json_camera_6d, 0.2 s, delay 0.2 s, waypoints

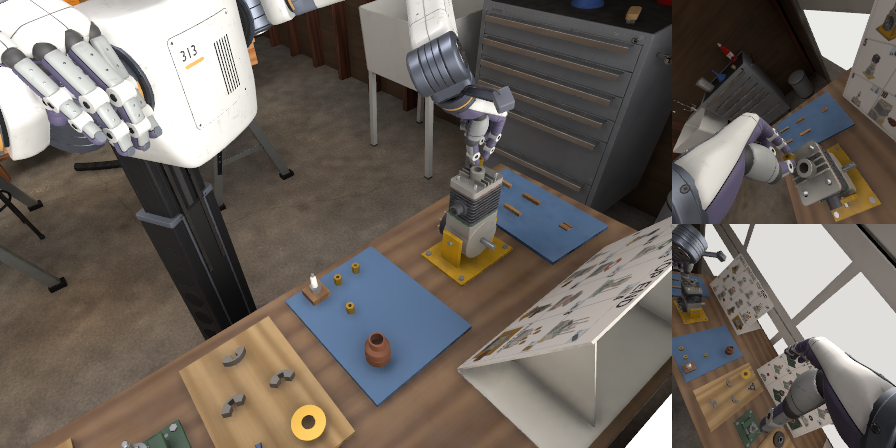R -220 -95 401, 11 74 66, 91 20 -37, 96, tips 15 -12 123, 21 106 124, 4 106 125, -13 107 122, -28 104 102. L 256 -121 770, 10 74 67, -80 46 -38, 2, tips 16 -35 125, 16 -60 126, 6 -43 74, -10 -40 66, -21 -39 59. Base. Camera 668, -10 -74 -67
{"right": {"position": [-0.220, -0.095, 0.401], "rotation": [0.408, -0.642, 0.649, 0.907, 0.203, -0.369], "gripper": 0.096, "thumb": [0.015, -0.012, 0.123], "index": [0.021, 0.106, 0.124], "middle": [0.004, 0.106, 0.125], "ring": [-0.013, 0.107, 0.122], "little": [-0.028, 0.104, 0.102]}, "left": {"position": [0.256, -0.121, 0.770], "rotation": [0.589, 0.496, -0.638, -0.801, 0.461, -0.382], "gripper": 0.002, "thumb": [0.016, -0.035, 0.125], "index": [0.016, -0.060, 0.126], "middle": [0.006, -0.043, 0.074], "ring": [-0.010, -0.040, 0.066], "little": [-0.021, -0.039, 0.059]}, "base": [0.000, 0.000, 0.000]}

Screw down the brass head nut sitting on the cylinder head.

{"right": {"position": [-0.220, -0.096, 0.402], "rotation": [0.408, -0.642, 0.649, 0.907, 0.203, -0.369], "gripper": 0.096, "thumb": [0.015, -0.012, 0.123], "index": [0.021, 0.106, 0.124], "middle": [0.004, 0.106, 0.125], "ring": [-0.013, 0.107, 0.122], "little": [-0.028, 0.104, 0.102]}, "left": {"position": [0.257, -0.120, 0.770], "rotation": [-0.159, 0.673, -0.722, -0.982, -0.033, 0.186], "gripper": 0.000, "thumb": [0.017, -0.049, 0.120], "index": [0.019, -0.043, 0.119], "middle": [0.006, -0.043, 0.069], "ring": [-0.010, -0.040, 0.061], "little": [-0.020, -0.040, 0.055]}, "base": [0.000, 0.000, 0.000]}
